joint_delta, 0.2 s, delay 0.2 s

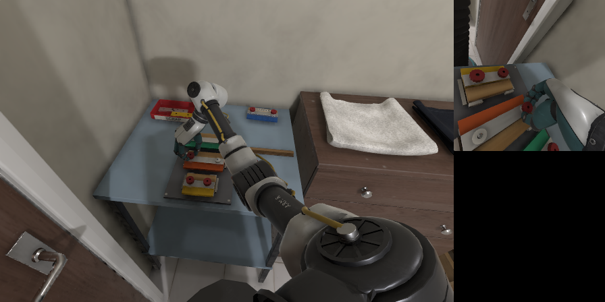R joints 45 21 70 56 -109 -74, 547 -296 58, 0 0 -100, 15 99 0, 18, tips 15 31 124, 24 64 125, 6 63 124, -10 40 61, -21 39 55. Torso joints 358. Base. Head -39 44. Camera 71 -57 611, 53 -45 -72, -63 -77 2

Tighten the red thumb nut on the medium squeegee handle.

R336503752343695983485t501517494i499492497m500493497r500500498l500501498 B500500500 E501500
